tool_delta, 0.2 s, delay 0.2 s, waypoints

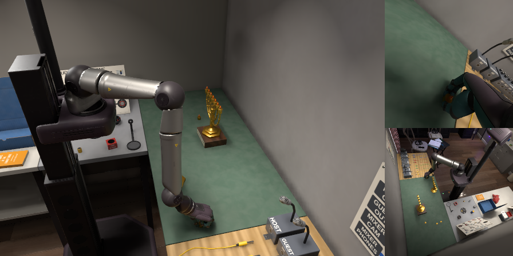R 40 1007 755, 0 100 -1, 97 0 24, 11, tips 16 32 124, 23 58 125, 6 58 125, -10 40 62, -21 39 56. Base. Camera 1024, 0 58 82, 100 0 0

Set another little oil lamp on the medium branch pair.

R499500476499501500489t501513496i499491497m500492497r500500496l500500497 B500500500
